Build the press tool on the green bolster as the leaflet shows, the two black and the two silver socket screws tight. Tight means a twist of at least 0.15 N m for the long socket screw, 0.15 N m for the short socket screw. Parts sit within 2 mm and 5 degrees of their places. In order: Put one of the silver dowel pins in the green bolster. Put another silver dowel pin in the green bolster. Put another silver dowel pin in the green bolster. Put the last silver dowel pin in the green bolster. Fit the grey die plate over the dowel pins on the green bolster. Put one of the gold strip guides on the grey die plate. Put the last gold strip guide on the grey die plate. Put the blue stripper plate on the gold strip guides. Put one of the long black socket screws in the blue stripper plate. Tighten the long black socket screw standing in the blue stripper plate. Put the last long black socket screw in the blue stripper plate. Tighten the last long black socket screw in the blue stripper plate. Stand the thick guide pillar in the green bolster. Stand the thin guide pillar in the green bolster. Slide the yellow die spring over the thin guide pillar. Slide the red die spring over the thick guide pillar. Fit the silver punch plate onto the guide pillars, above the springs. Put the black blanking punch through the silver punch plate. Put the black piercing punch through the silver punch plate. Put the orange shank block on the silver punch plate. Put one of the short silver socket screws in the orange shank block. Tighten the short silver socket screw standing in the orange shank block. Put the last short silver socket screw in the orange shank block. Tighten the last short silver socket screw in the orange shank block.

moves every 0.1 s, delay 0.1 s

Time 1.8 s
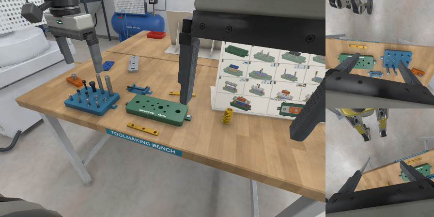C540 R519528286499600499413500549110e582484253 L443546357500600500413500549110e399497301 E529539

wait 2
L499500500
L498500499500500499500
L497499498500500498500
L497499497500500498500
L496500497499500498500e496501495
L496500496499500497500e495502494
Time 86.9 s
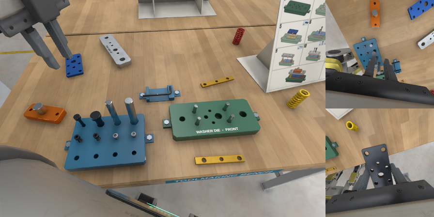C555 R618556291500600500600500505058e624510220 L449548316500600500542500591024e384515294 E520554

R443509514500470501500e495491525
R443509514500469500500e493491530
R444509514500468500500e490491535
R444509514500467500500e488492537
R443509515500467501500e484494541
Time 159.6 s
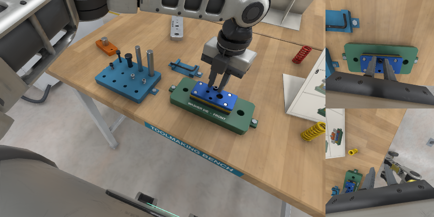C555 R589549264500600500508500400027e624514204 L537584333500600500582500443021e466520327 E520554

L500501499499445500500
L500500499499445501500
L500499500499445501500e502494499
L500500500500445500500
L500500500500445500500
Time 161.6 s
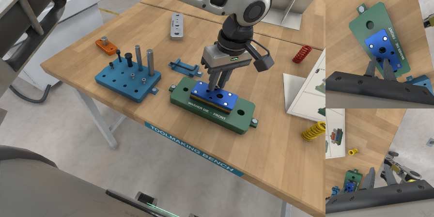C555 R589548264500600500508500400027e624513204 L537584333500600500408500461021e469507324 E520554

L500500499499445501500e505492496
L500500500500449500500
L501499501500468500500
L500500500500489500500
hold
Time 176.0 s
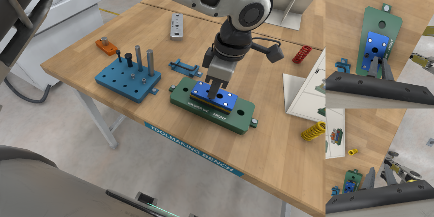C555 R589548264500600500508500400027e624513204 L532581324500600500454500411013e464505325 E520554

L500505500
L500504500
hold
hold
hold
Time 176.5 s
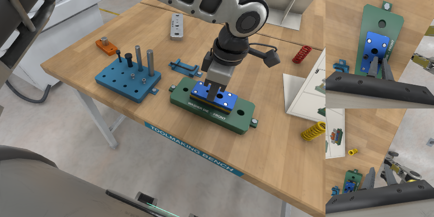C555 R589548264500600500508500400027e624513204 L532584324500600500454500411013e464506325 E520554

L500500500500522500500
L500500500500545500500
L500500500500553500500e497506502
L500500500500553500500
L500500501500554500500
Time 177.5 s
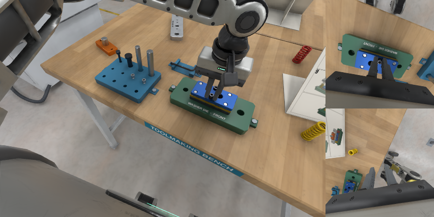C555 R589548264500600500508500400027e624513204 L532584324499600499415499553012e463512327 E520554

L500500501500554499500e499503501
L500500501500554499500
L500500501500553500500
L500501501500553500500
L501500500501554500500e500502500
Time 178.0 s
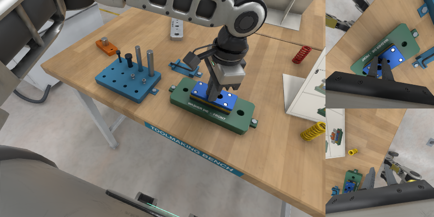C555 R589548264500600500508500400027e624513204 L532584324499600499499501600012e462515328 E520554

L501500500501554500500
L501499500500554500500
L501499500500554499500e498503501
L500500500500554499500
L500500500500554500500e499500500
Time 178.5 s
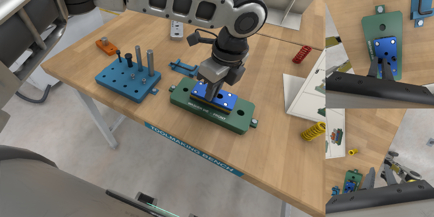C555 R589548264500600500508500400027e624514204 L532584324499600500585500553012e461518328 E520554

L500500500500553500500
L500499500500553500500
L500499500500554500500
L500499500500554500500e500500500
L500499500500554500500
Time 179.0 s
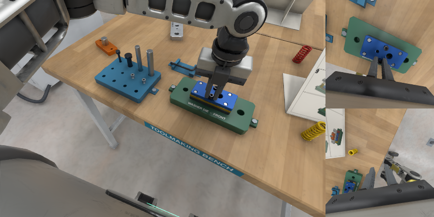C555 R589548264500600500508500400027e623513204 L532584324500600500590500456012e461519328 E520554

L499499500500553500500
L499499500500553500500
L499499500500548500500e500499500
L499499500500520500500
L499499500500489500510
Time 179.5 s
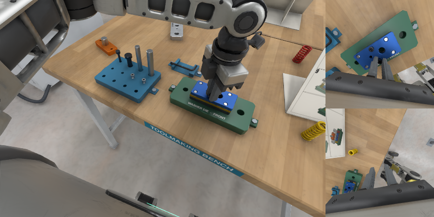C555 R589548264500600500508500400027e623513204 L532584324500600500521500402012e461520329 E520554

L499499500500465500509
L500500500500452500500
L500501500500447500500e500498500
L500500500500447500500
L500500500500447500500e503494499
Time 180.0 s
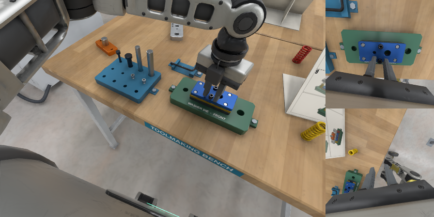C555 R589549264500600500508500400027e623514204 L532584324500600501582500443021e461520329 E520554

L500501500499446500500
L500500500500446500500
L500499500500447500500
L500500500500447500500e502494499
L500500500499446500500
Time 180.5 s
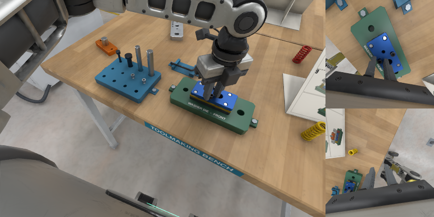C555 R589548264500600500508500400027e624513204 L532584324500600501592500538021e461518328 E520554

L500500500500446500500
L500500500500447500500
L500500499500447500500e502495499
L500500500499447500500
L500500500499447500500
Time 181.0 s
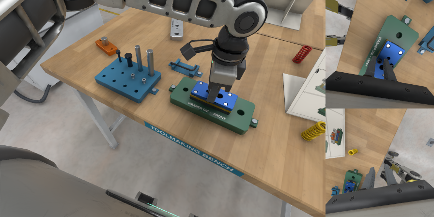C555 R589548264500600500508500400027e624513204 L532584324500600500517500599021e461516328 E520554

L500500500500446500500e502494499
L500499500500446501500
L500499500500447500500
L500501500500447500500e500495499
L500500500500447500500
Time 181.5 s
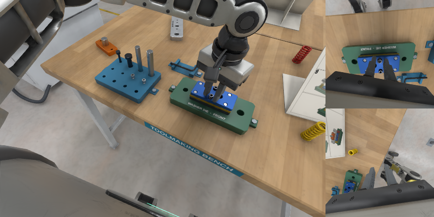C555 R589548264500600500508500400027e623513204 L532584324500600500426500567021e462514328 E520554

L500499500500446500500e502492498
L500500500500446500500
L500500500500447500500
L500500500500447500500e500495499
L500500500500447500500
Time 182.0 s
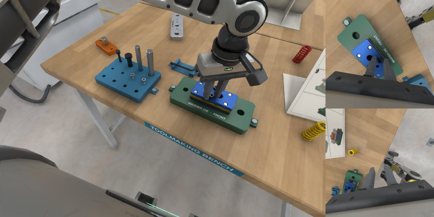C555 R589548264500600500508500400027e624513204 L532584324500600500404499473021e463510327 E520554

L500500500500447500500e503490497
L500500500500446500500
L500499500500450500500
L500500500500469500500
hold
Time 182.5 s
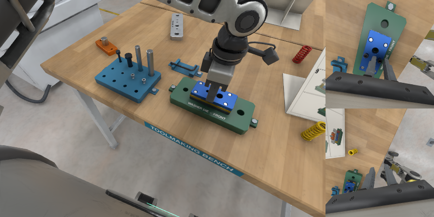C555 R589548264500600500508500400027e624513204 L532584324500600500466500406021e464506326 E520554

hold
L500500500500500500500
hold
L500500500500504500479
L500500500500523500500
L500500500500544500500e498505502
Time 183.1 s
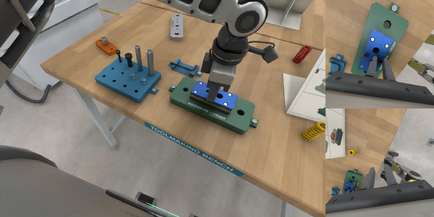C555 R589548264500600500508500400027e624513204 L532584324500600500463500407012e464506326 E520554

L500500500500553500500
L500500500500555500500
L500500500500556500500e497507502
L500500501500556499500
L500500501500555500500e498504501
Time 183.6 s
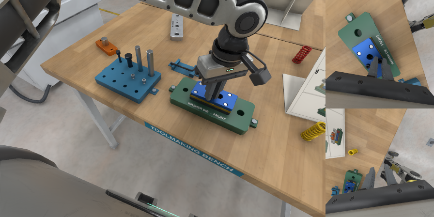C555 R589548264500600500508500400027e624513204 L532584324499600500402499481012e463510327 E520554

L500500501500555500500
L500500501500555500500
L500500501500555500500e499504501
L500500501500555500500
L500500501501555499500
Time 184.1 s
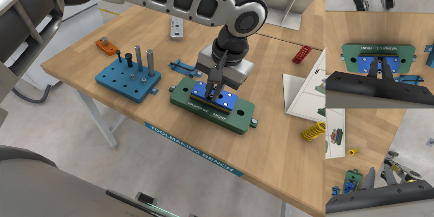C555 R589548264500600500508500400027e624513204 L532584324499600500434500575012e462513328 E520554

L500500501500555499500e498505501
L500500501500556500500
L500500501501556500500e500501500
L500500501501555500500
L500500501501555500500
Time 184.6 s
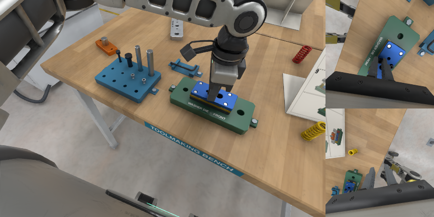C555 R589548264500600500508500400027e624513204 L532584324500600500542500591012e461516328 E520554

L500500501500555500500
L500500501500555500500e500501500
L500500500500555499500
L500500500501556500500
L500500500501556500500e501501500
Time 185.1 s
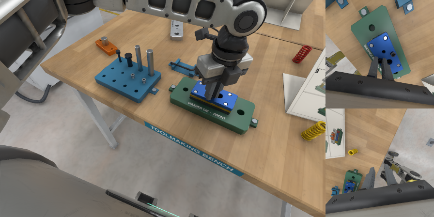C555 R589548264500600500508500400027e623513204 L532584324500600500598500521012e461518328 E520554

L500500500500555500500
L500500500500555500500
L500500500500555499500
L500500500500556500500e500500500
L500500500500556500500
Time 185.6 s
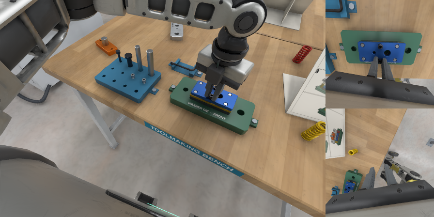C555 R589548264500600500508500400027e624513204 L532584324500600500559500419012e461520328 E520554

L500500500500550500500
L500500501500521500500
L500500501500488500510
L500500501500464500500e499497500
L500500500500452500500
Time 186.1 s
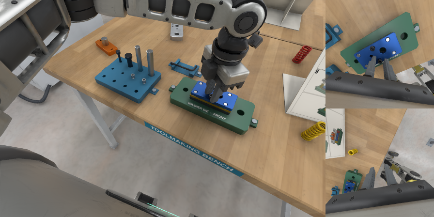C555 R589548264500600500508500400027e624513204 L532584324500600500537500407022e461521329 E520554

L500500499500448500500e499497500
L500500499500447500500
L500500500500446500500e501494499
L500500500500446500500
L500499500500447500500
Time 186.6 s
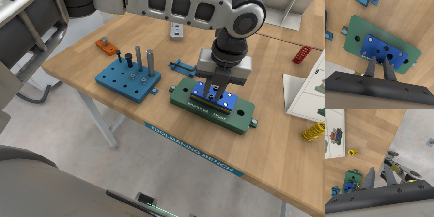C555 R589548264500600500508500400027e624513204 L532584324500600500598500480022e461518328 E520554

L500499500500447500500
L500500500500446500500e500497500
L500500500500446500500
L500500500500447500500e501494499
L500501500499447500500
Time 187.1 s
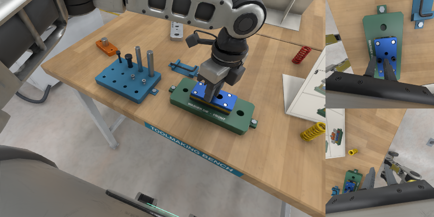C555 R589549264500600500508500400027e624513204 L532584324500600501569500572022e461518328 E520554

L500500500499447500500
L500500500500447500500e502494499
L500500500500446500500
L500499500500446500500
L500500500500447500500e501496499
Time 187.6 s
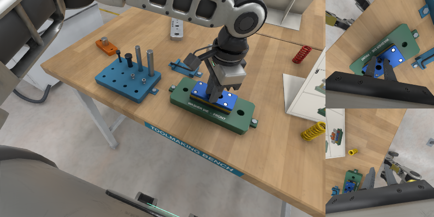C555 R589548264500600500508500400027e624513204 L532584324500600500476500597022e462515328 E520554

L500500500500447500500
L500500499499447500500e501494499
L500500500499446500500
L500500501500446500500
L500500500500447500500e502493498
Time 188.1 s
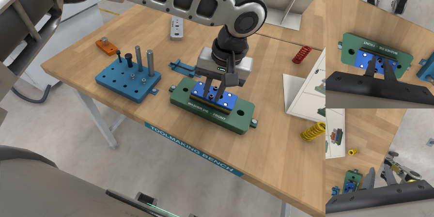C555 R589548264500600500508500400027e624513204 L532584324500600500405500532022e462513327 E520554

L500499499500447500500
L500499500500447500500
L500500500500447500500
L500500500500446500500e502492498
L500500500500446500500
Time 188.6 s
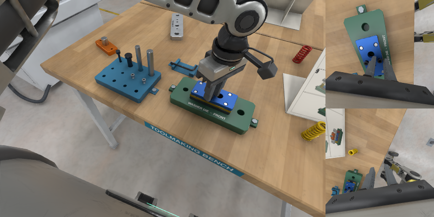C555 R589548264500600500508500400027e624513204 L532584324500600500422500437022e463509327 E520554

L500500500500450500500
L500500500500469500500
L500500500e500497499
Le501497499
hold
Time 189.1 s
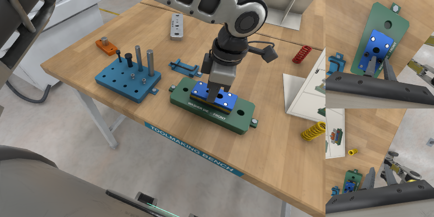C555 R589548264500600500508500400027e624513204 L532584324500600500470500405022e464507326 E520554

L500500500500504500478
L500500500500523500500
L500500500500544500500
L500500500500553500500e498507502
L500500500500555500500
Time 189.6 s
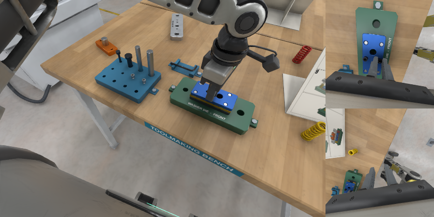C555 R589548264500600500508500400027e624513204 L532584324500600500432500427013e463508326 E520554

L500500500500556500500e497507502
L500500500500556500500
L500500500500555500500e499505501
L500500501500555500500
L500500501500555500500
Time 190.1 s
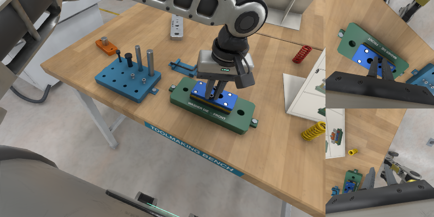C555 R589548264500600500508500400027e624513204 L532584324500600500403500523013e462511327 E520554

L500500501500555500500e499504501
L500500501500556500500
L500500501500556500500
L500500501500555500500e498504501
L500500501500555500500
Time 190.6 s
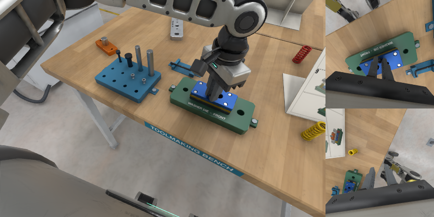C555 R589548264500600500508500400027e624513204 L532584324500600500471500596013e462515328 E520554

L500500501501555500500e500501500
L500500501501555499500
L500500501500556500500
L500500501500556500500e501502500
L500500500501555500500
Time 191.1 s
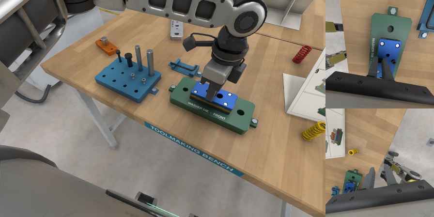C555 R589548264500600500508500400027e624513204 L532584324500600500568501573013e461517328 E520554

L500500500501555500500
L500500500500556500500e498504501
L500500500500556500500
L500500500500555500500e500501500
L500500500500555500500
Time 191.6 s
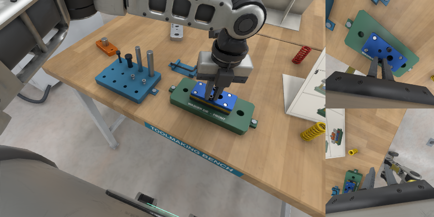C555 R589549264500600500508500400027e624513204 L532584324500600500598500478013e461519328 E520554

L500500500500556500500
L500500500500556499500e500501500
L500500500500555500500
L500500500500549500500
L500500500500521500500
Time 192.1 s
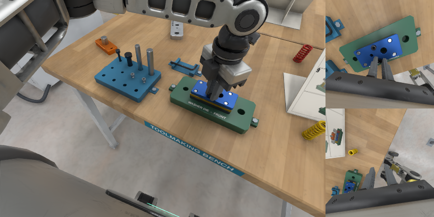C555 R589547264500600500508500400027e623513204 L532583324500600500531500405013e461519328 E520554

L500500501500489500510
L500500501500465500509e500497500
L500500500500452500500
L500500499500448500500e499497500
L500500499500447500500
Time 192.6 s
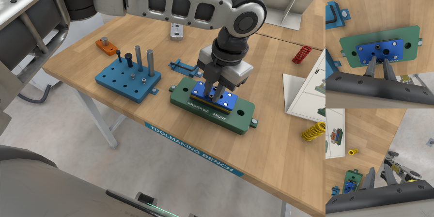C555 R589548264500600500508500400027e624513204 L532584324500600500568500427022e461520329 E520554

L500500500500446500500e499496500
L500500500500446500500
L500500500500447500500e501494499
L500500500500447500500
L500499500500447500500
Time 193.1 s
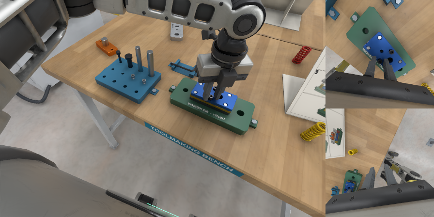C555 R589548264500600500508500400027e624513204 L532584324500600500598500518022e461518328 E520554

L500499500499446500500
L500500500499446500500e502495499
L500500500500447500500
L500500500500447500500
L500500500500447500500
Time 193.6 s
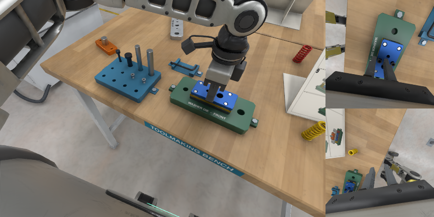C555 R589548264500600500508500400027e623513204 L532583324500600500537500593022e461516328 E520554

L500500500500446500500e503494499
L500500500500446500500
L500500500499447500500
L500500500499447500500e501496499
L500500500500447500500
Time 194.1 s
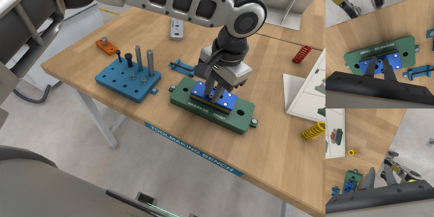C555 R589548264500600500508500400027e624513204 L532584324500600500441500581022e462515328 E520554

L500500500500447500500
L500499500500446500500e501494499
L500499501500446500500
L500500500500447500500e502492498
L500501500499447500500
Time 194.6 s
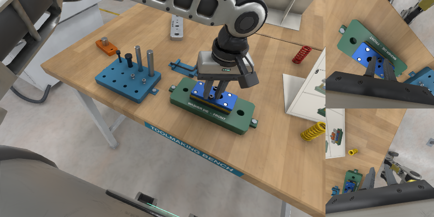C555 R589548264500600500508500400027e624513204 L532584324500600500400500493022e462512327 E520554

L500500500500447500500
L500500499500446500500e502492498
L500500499500446500500
L500499500500450500500
L500500500500469500500
